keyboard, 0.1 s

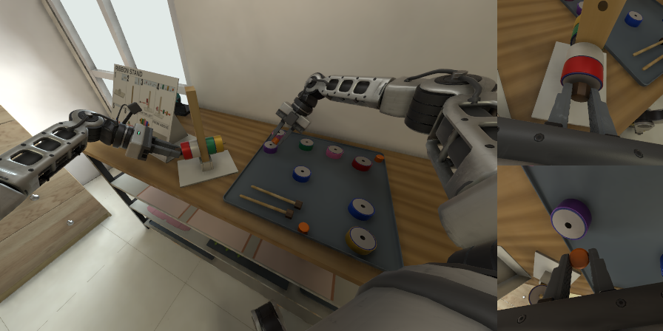R 105 337 523, -50 86 -6, 76 41 -51, 24. L -232 318 422, 77 58 28, 35 -1 -94, 22. Base. Head -23 42. Camera 415, 0 67 74, 100 0 0

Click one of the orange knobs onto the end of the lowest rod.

R> a15 r1 s3 k3 e2 j2 x24 L> x22
